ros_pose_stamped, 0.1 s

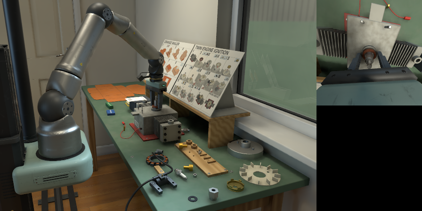R 505 292 133, 0 1 -100, -28 96 0, 50. Base. Camera 42 -991 539, 33 90 -29, 94 -35 0
pose: {position: {x: 0.5047, y: 0.2925, z: 0.1327}, orientation: {x: -0.140, y: 0.990, z: 0.002, w: 0.002}}
gripper: {position: 0.0505}
base: {forward: 0.0000, left: 0.0000, turn_left: 0.000}

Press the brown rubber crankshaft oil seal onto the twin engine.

pose: {position: {x: 0.5050, y: 0.2930, z: 0.1343}, orientation: {x: -0.140, y: 0.990, z: 0.002, w: 0.002}}
gripper: {position: 0.0555}
base: {forward: 0.0000, left: 0.0002, turn_left: 0.000}
